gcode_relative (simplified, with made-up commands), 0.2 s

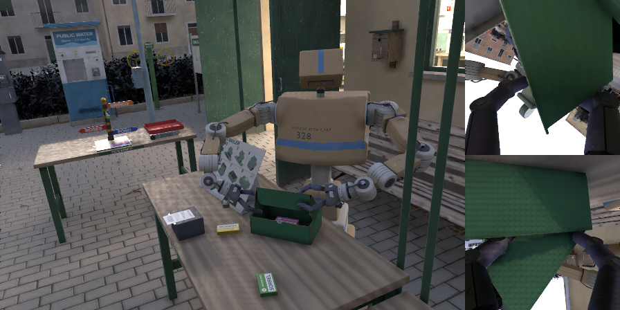R 435 -180 125, -22 84 -49, -98 -18 12, 72, tips 0 -42 146, 0 46 146. L 482 -6 193, 4 -96 -27, 83 18 -52, 28, tips 0 21 143, 0 -24 145. Base. Camera 1660 247 800, -87 -38 -33, -37 92 -8

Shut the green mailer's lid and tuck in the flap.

T1 G91 G1 X0.0 Y0.0 Z0.0 A0.0 B0.0 C0.0 S57.1
T2 G91 G1 X0.1 Y-0.2 Z-0.4 A0.2 B0.1 C0.0 S15.9
T2 M100 (thumb) 0.0 7.9 2.9
T2 M100 (index) 0.0 -9.7 4.5
